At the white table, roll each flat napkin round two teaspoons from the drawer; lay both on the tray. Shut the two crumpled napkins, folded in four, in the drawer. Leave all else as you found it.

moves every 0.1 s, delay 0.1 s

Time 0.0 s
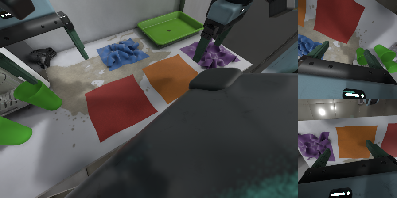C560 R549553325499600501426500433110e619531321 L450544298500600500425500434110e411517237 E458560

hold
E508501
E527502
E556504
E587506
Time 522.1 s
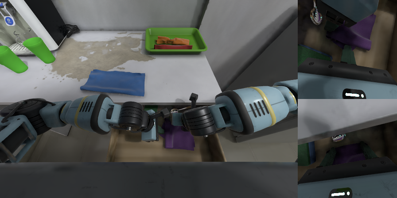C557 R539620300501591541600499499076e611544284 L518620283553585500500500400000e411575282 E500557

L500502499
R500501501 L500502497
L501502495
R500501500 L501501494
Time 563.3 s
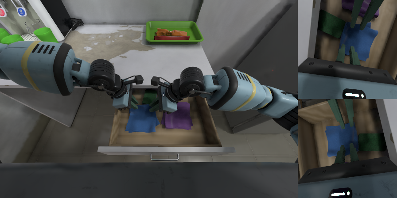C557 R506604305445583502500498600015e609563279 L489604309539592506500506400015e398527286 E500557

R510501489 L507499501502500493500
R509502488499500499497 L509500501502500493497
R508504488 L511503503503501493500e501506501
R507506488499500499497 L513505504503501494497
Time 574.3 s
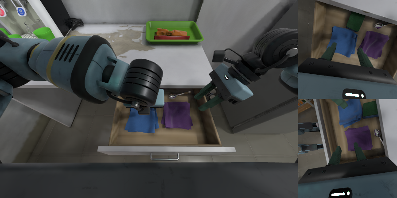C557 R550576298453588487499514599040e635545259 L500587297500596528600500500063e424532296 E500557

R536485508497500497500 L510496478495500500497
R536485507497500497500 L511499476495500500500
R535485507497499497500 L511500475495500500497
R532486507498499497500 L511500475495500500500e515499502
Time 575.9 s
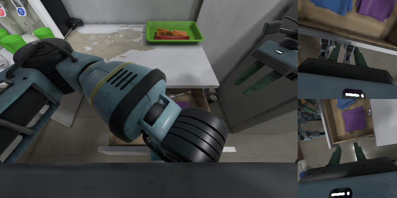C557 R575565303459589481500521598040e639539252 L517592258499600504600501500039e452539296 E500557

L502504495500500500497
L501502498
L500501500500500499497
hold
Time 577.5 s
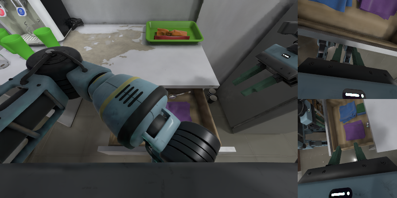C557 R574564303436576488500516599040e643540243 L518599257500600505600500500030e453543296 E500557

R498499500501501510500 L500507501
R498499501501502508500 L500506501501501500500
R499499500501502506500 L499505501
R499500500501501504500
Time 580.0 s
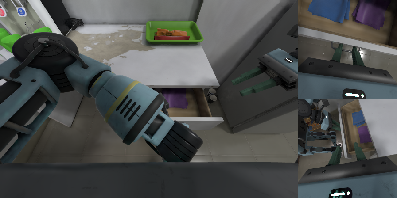C557 R573564303426566491500514599040e645541239 L517603287500587550600500500030e453535296 E500557

L500500519510500500500
L500501520509500500500
L500501522509500500500
L499501522509500500500
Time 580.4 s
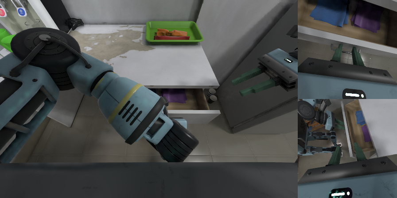C557 R573564303426566491500514599040e645541239 L517604296501579562600499500030e453534296 E500557

L499501522510499500500
L500501521510499500500e506496499
L500501522509500500500
L500501522509500500500
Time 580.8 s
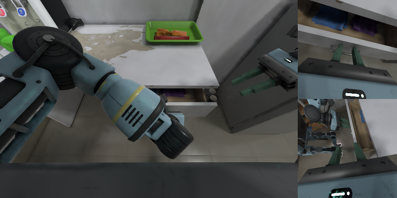C557 R573564303426566491500514599040e645541239 L517604305500568573600499500030e455533296 E500557

L499501522509500500500
L499501522509500501500
L500501524508500501500
L500501525507500500500
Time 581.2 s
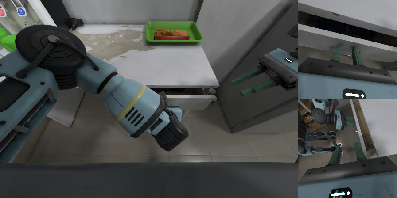C557 R573564303426566491500514599040e645541239 L517604315500558582600500500030e456534296 E500557

L500501524506500500500e501499500
L500501521506500500500e501499500
L500500517505500500500e500500500
L500500513503500500500
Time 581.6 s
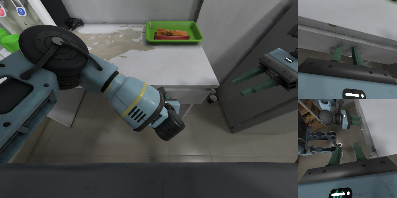C557 R573564303426566491500514599040e645541239 L517605325500550587600500500030e456534296 E500557

R500500500 L500500509502500500500
L500500506502500500500
L500500503
hold
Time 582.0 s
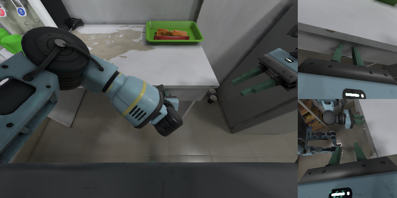C557 R573564303426566491500514599040e645541239 L517605328500547588600500500030e456534296 E500557

L500500501
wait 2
L500500502
L500501503
L500501504
L499501504
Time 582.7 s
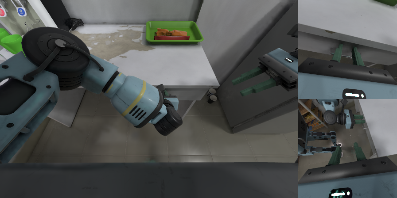C557 R573564303426566491500514599040e645541239 L517605329500547588600500500030e456534296 E500557

L499501504
L500500505
L500500505
L500501505
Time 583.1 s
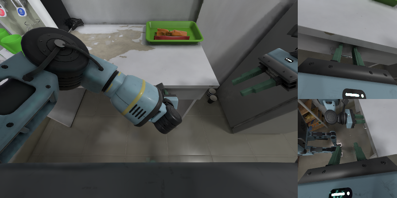C557 R573564303426566491500514599040e645541239 L517605331500547588600500500030e456534296 E500557

L500501505
L500501504
L500501506
L500501501
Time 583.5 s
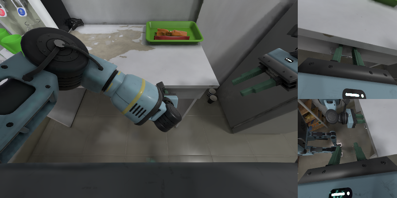C557 R573564303426566491500514599040e645541239 L517605332500547588600500500030e456535296 E500557

hold
hold
L500500501
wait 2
R500500500500500500540 L500500497499500500540
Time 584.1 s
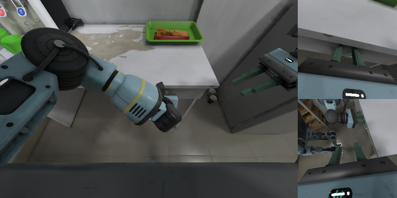C557 R573564303426566491500514599040e645541239 L517605331500547588600500500030e456535296 E500557

L500499492499500500540
L500497484498500500540
L500496478497500500533
L499495474496500500500
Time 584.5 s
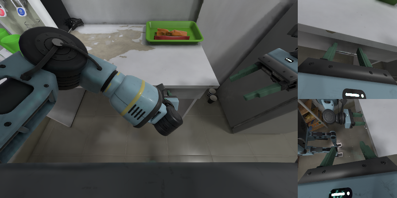C557 R573564303426566491500514599080e645541239 L517604325500550587600500500076e455534296 E500557

L498494472495501500500e499493500
L492490479493505501500
L485487487492508501500
L481486491492509501500
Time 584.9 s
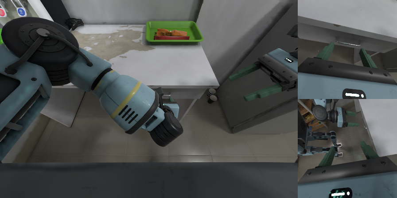C557 R573564303426566491500514599080e645541239 L513599316505558581600501493080e449528297 E500557

L480485493491510502500
L480484493491510502500
L480485493491510502500e463476494
Re500500500 L480485493491510502500e462475491
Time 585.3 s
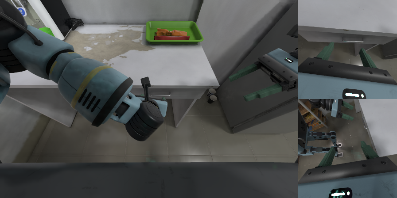C557 R573564303426566491500514599080e645541239 L505593312515568571597501478080e432518296 E500557

L480484493492510502500e460477489
L480485493492510501500e460480486
L479485493492511501500
L477487494493511501500
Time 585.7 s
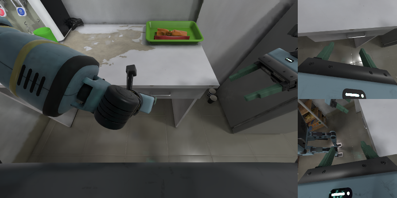C557 R573564303426566491500514599080e645541239 L495586309525577559592500462080e414509289 E500557

L475488496496512500500e450501479
L474490498498513499500e446511476
L473491499498513499500e447516473
L473491498498513499500e450515469
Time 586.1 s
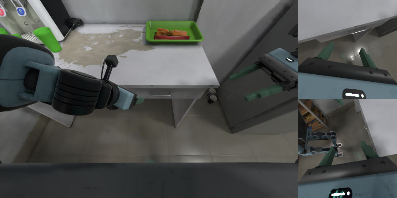C557 R573564303426566491500514599080e645541239 L484581307536579550583497445080e391512278 E500557

L472492498499513499500e455514466
L472492498499513499500e459513464
L472491498499513498500e465514463
L473491498499513498500e472512465
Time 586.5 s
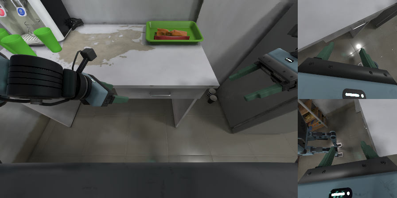C557 R573564303426566491500514599080e645541239 L472577306547579540571494429080e373518263 E500557

L472491498498514499500e477509467
L472491498498514499500
L472491498499513498500
L472492498499513499500
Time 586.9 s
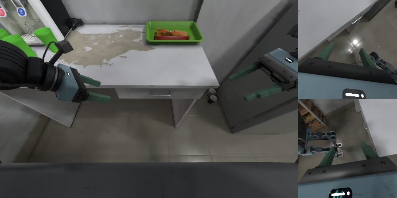C557 R573564303426566491500514599080e645541239 L459573306556578528555491417080e364523248 E500557

L472491497499514499500
L473490497499514498500
L472491497499514498500
L473492497498513499500
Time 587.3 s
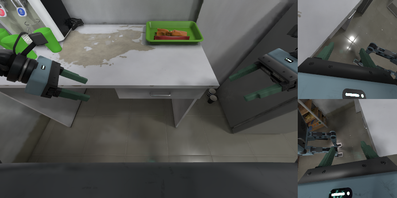C557 R573564303426566491500514599080e645541239 L447568304562577515536488408080e360527240 E500557

L475492498499512499500
L479493498499510499500
L482495498499509499500
L487496498499506500500
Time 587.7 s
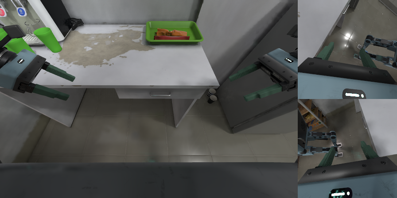C557 R573564303426566491500514599080e645541239 L437565304565576503521486403080e359528237 E500557

L492498499500504500500
L496499500500502500500
hold
hold
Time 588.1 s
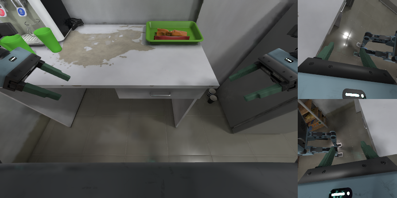C557 R573564303426566491500514599080e645541239 L435565303565576500517486403080e359528237 E500557

hold
hold
hold
hold
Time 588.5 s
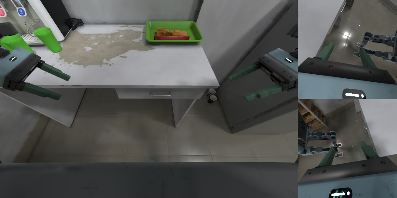C557 R573564303426566491500514599080e645541239 L435565303565576500517486403080e359528237 E500557

hold
hold
hold
hold
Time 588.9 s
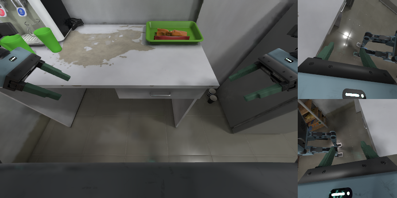C557 R573564303426566491500514599080e645541239 L435565303565576500517486403080e359528237 E500557

done
